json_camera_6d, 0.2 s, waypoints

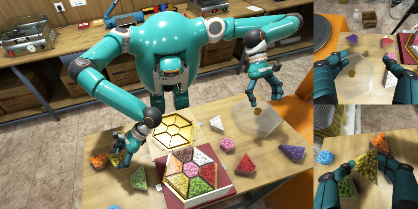R -150 211 642, -56 71 42, -26 -63 73, 50, tips 0 -34 145, 12 34 147, -12 33 147. L 419 -18 633, 24 96 11, -96 26 -12, 79, tips 0 49 145, 12 -48 146, -12 -48 146. Camera 683, -9 -68 -72
{"right": {"position": [-0.150, 0.211, 0.642], "rotation": [-0.784, -0.301, -0.543, -0.261, -0.634, 0.728], "gripper": 0.050, "thumb": [0.000, -0.034, 0.145], "index": [0.012, 0.034, 0.147], "middle": [-0.012, 0.033, 0.147]}, "left": {"position": [0.419, -0.018, 0.633], "rotation": [0.146, 0.078, -0.986, -0.959, 0.257, -0.121], "gripper": 0.079, "thumb": [0.000, 0.049, 0.145], "index": [0.012, -0.048, 0.146], "middle": [-0.012, -0.048, 0.146]}}

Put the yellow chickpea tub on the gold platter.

{"right": {"position": [-0.125, 0.190, 0.650], "rotation": [-0.690, -0.126, -0.712, -0.569, -0.513, 0.642], "gripper": 0.035, "thumb": [0.000, -0.025, 0.143], "index": [0.012, 0.027, 0.146], "middle": [-0.012, 0.027, 0.145]}, "left": {"position": [0.419, -0.019, 0.633], "rotation": [0.146, 0.078, -0.986, -0.959, 0.257, -0.121], "gripper": 0.080, "thumb": [0.000, 0.049, 0.145], "index": [0.012, -0.048, 0.146], "middle": [-0.012, -0.048, 0.146]}}
